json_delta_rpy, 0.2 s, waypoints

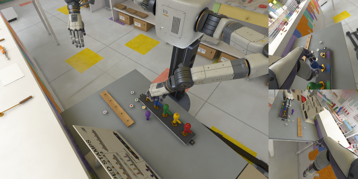R 540 -319 1113, 0 0 -100, 65 76 0, 96, tips 15 -12 123, 21 106 124, 4 106 125, -13 107 122, -28 104 102. L 480 206 962, 0 1 -100, -45 90 1, 33, tips 15 -23 124, 24 -71 125, 6 -71 125, -10 -40 66, -21 -39 60. Base. Camera 885 500 1638, -42 -48 -77, -71 70 -5

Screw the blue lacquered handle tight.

{"right": {"position": {"x": 0.1, "y": 0.1, "z": -0.1}, "rotation": {"roll": -0.1, "pitch": 0.0, "yaw": 0.0}, "ring": {"ring_x": 0.0, "ring_y": -0.1, "ring_z": 0.0}}, "left": {"position": {"x": -0.8, "y": -1.1, "z": 0.3}, "rotation": {"roll": -0.5, "pitch": -0.1, "yaw": 16.4}, "thumb": {"thumb_x": 0.1, "thumb_y": 0.5, "thumb_z": 0.0}, "index": {"index_x": 0.2, "index_y": -0.8, "index_z": 0.0}, "middle": {"middle_x": 0.0, "middle_y": -0.1, "middle_z": 0.0}, "ring": {"ring_x": 0.0, "ring_y": 0.1, "ring_z": -0.1}, "little": {"little_x": -0.5, "little_y": -0.1, "little_z": -0.7}}, "base": {"forward": 0.0, "left": 0.2, "turn_left": 0.0}}
